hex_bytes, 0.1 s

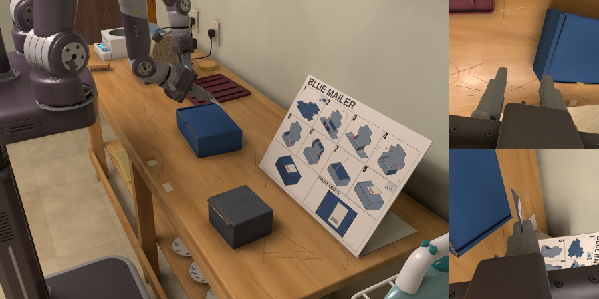R -50 544 1199, 76 57 32, 53 -82 22, 0. L -131 562 1429, 8 98 -18, 36 -20 -91, 44. Base. Camera 724, 0 52 86, 100 0 0

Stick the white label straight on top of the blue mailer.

8EA7C57D5800800800FFF8007FB80080080080086F800800800
